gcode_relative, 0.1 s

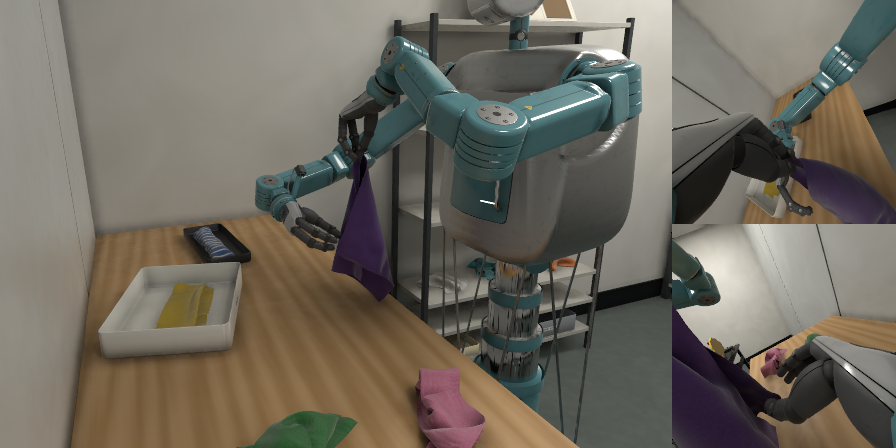R 450 -59 190, -73 55 -41, 61 80 0, 36, tips 15 21 124, 21 72 125, 4 72 125. L 389 -71 362, 4 -7 -100, -50 86 -8, 0, tips 14 -42 124, 21 -49 125, 3 -44 124. Base. Camera 839 913 532, -36 -89 -29, -92 38 -2

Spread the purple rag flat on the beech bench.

T1 G91 G1 X-4.2 Y2.6 Z-1.6 A0.0 B0.0 C0.0 S36.0
